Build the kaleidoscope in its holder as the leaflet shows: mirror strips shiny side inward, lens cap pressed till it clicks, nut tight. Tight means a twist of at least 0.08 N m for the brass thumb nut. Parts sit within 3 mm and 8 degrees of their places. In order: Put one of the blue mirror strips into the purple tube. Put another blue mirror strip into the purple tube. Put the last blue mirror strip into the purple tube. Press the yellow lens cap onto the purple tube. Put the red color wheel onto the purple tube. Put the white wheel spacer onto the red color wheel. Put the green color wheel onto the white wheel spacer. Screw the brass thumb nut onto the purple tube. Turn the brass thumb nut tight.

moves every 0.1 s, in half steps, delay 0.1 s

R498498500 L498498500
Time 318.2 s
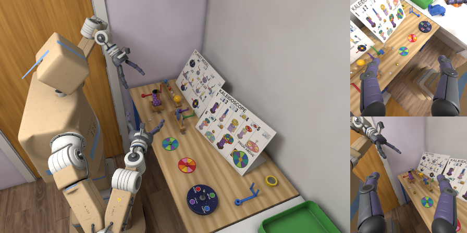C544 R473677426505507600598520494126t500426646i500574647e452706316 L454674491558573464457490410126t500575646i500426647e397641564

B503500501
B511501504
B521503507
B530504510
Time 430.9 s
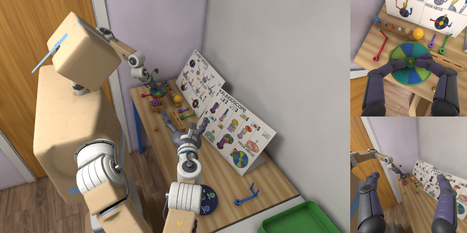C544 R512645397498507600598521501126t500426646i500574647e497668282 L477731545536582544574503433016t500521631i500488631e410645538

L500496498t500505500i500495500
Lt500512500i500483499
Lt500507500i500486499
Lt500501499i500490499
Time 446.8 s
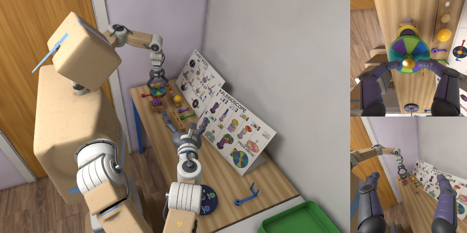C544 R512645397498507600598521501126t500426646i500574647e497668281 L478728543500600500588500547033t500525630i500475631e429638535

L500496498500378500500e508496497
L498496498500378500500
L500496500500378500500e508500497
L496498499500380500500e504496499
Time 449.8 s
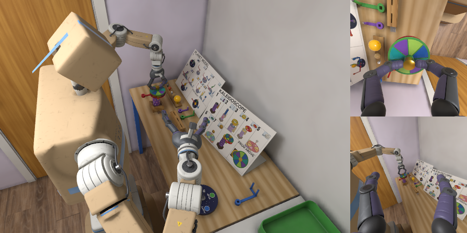C544 R512645397498507600598521501126t500426646i500574647e497668281 L478728544500600500416500445020t500520629i500483630e429638535

L498496498500522500500t500493498
L497496496500548500500
L497496496500582500500
L496498499500608500500e508484497
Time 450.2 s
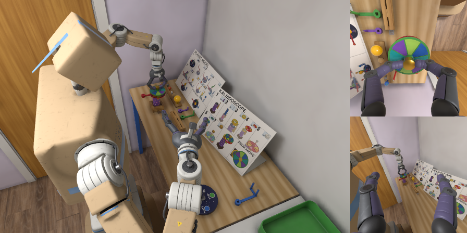C544 R512645397498507600598521501126t500426646i500574647e497668281 L478728543500600500406500466019t500519630i500483630e429638534

L496498499500618500500
L496496499500622500500
L496496499500624500500
L496498501500624500500
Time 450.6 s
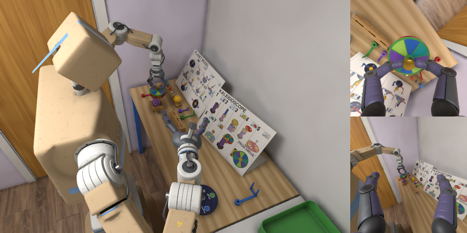C544 R512645397498507600598521501126t500426646i500574647e497668281 L477728543500600500412500547019t500519630i500483630e430635534

L496498501500622500500
L496498501500622500500
L496498501500626500500e504502499
L498498500500624500500
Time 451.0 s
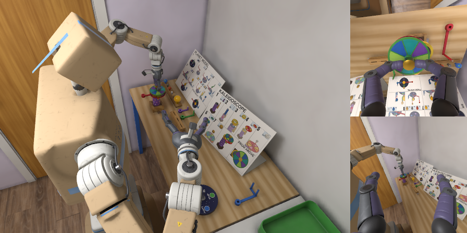C544 R512645397498507600598521501126t500426646i500574647e497668281 L477728544500600500479500598019t500519630i500483630e430633534

L498498500500622500500e504506499
L498498500500622500500
L498498500500622500500e504504499
L500496500500624500500
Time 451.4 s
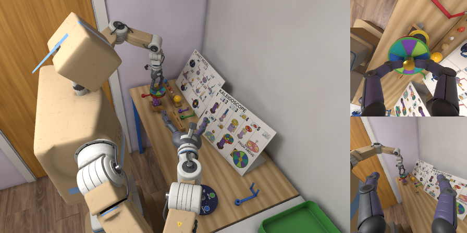C544 R512645397498507600598521501126t500426646i500574647e498668282 L477728544500600500569501572019t500519630i500483630e430634534

L500498500500622500500e506502499
L500498500500622498500
L500498500500622498500e502502500
L500496498500622500500
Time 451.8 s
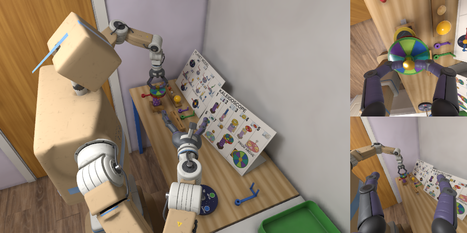C544 R512645397498507600598521501126t500426646i500574647e497668281 L478728544500600499600500505019t500519630i500483630e431634534

L500498498500622500500e506504499
L502496498500622500500
L500498498500600498500
L499498496500574498500e502506500
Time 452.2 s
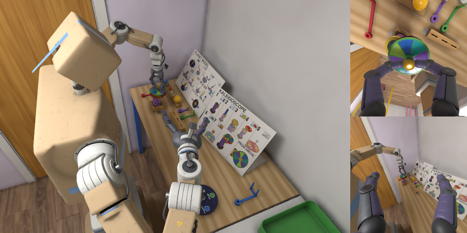C544 R512645397498507600598521501126t500426646i500574647e497668281 L478728544500600500569500428019t500519630i500483630e431634534

L497496496500540500500
hold
hold
hold
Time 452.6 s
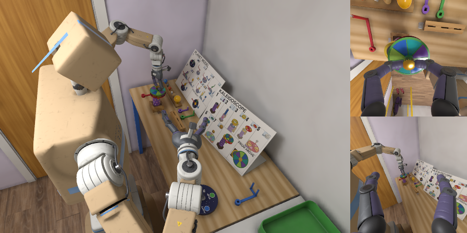C544 R512645397498507600598521501126t500426646i500574647e497668281 L478729544500600500549500413019t500519630i500483630e431634534

Lt500495498i500508497
L498496498500496500500t500498499i500503499
L498496498500480500500t500501500i500499500
L498498498500460500500t500503500i500497500
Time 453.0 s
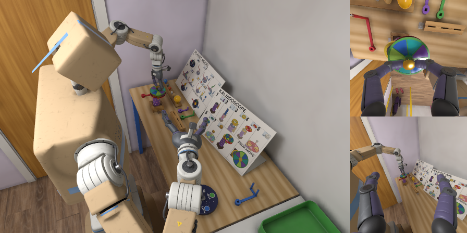C544 R512645397498507600598521501126t500426646i500574647e497668281 L478728544500600500551500414020t500519630i500483631e431634534

L496498499500430500500t500505500i500496499
L495498497500404500500t500506501i500493500
L495498497500390500500t500503500
L497498496502388500500i500497500
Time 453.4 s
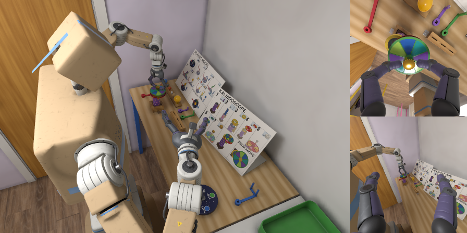C544 R512645397498507600598521501126t500426646i500574647e497668281 L478728544500600499588500453031t500525630i500477630e430636534

L497496496502386500500
L498496498500386500500
L498498498500388500500e506498497
L500498498500388500500
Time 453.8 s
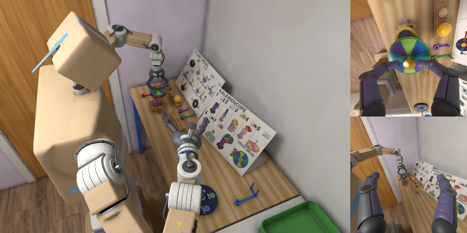C544 R512645397498507600598521501126t500426646i500574647e497668281 L478728544500600500595500531033t500525630i500475630e429639535

L500496498500384500500e508494497
L498496498500388500500
L498496498500388500500
Re502502502 L496498499500386500500e506500499
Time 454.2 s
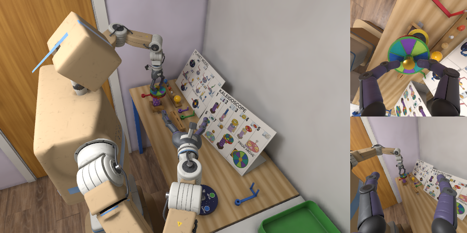C544 R512645397498507600598521501126t500426646i500574647e497668281 L478728544500600500544500590033t500525630i500475630e429638535

L498498500500384500500
L500496500500386500500e508496497
L498498498500384500500
L498498498500386500500e504500501
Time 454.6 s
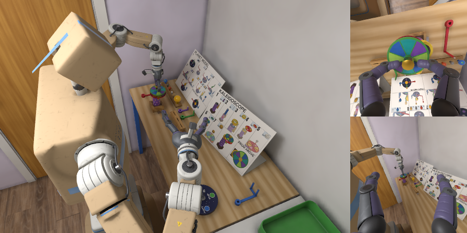C544 R512645397498507600598521501126t500426646i500574647e497668281 L478729544500600500465500593033t500525630i500475630e429638535

L496498499500388500500e504496499
L498496498500386500500
L497496496500384500500e504500497
L498498498500386500500
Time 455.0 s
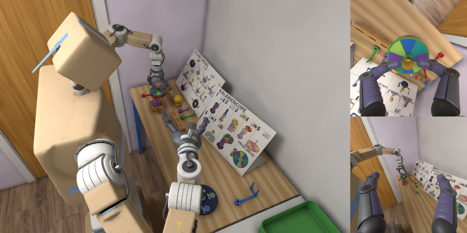C544 R512645397498507600598521501126t500426646i500574647e497668281 L478729544500600500408500540033t500525630i500475630e429638535

L498496498500386500500e504500499
L498496498500390500500e504496501
L498496498500406500500
L498498498500426500500
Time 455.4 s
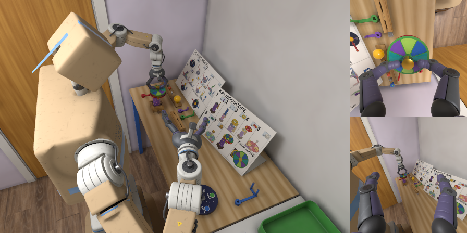C544 R512645397498507600598521501126t500426646i500574647e497668281 L478728544500600500407500463033t500525630i500475630e429638535

L498498498500460500500
L498498498502486500500
hold
hold
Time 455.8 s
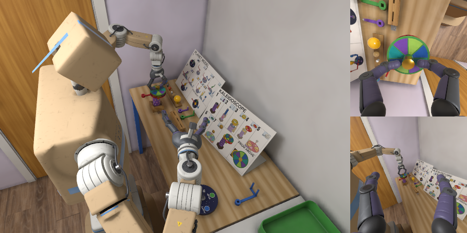C544 R512645397498507600598521501126t500426646i500574647e497668281 L478729544500600500420500441033t500525630i500475630e429639535

Lt500494500i500505500
hold
Li500505500
Lt500497500i500505500
